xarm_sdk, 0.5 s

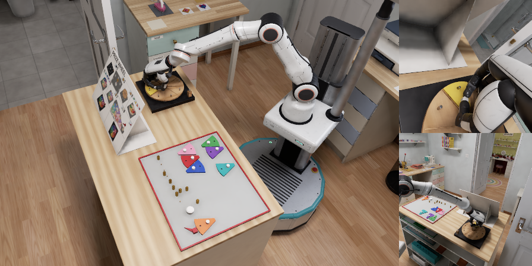R 445 -626 46, 1 -3 -100, 32 -95 3, 1, tips 24 49 154, 26 79 156, 9 64 89, -15 61 79, -31 60 72. Base. Camera 1360 394 1267, -52 -40 -75, -65 75 5
arm.set_servo_cartesian([445.4, -625.8, 46.0, 178.1, 0.0, 18.8])
arm.set_gripper_position(7)
arm.move_thumb(24.2, 48.9, 154.1)
arm.move_index(26.1, 78.6, 155.9)
arm.move_middle(9.2, 63.9, 88.8)
arm.move_ring(-14.7, 60.9, 79.3)
arm.move_little(-31.5, 59.7, 72.1)
base.move(0.0, 0.0, 0.0)

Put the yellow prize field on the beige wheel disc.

arm.set_servo_cartesian([445.7, -625.5, 47.8, 178.2, 0.1, 18.9])
arm.set_gripper_position(16)
arm.move_thumb(24.3, 47.8, 154.1)
arm.move_index(26.2, 79.6, 155.9)
arm.move_middle(9.3, 63.9, 88.7)
arm.move_ring(-15.0, 61.3, 78.8)
arm.move_little(-30.9, 59.6, 72.1)
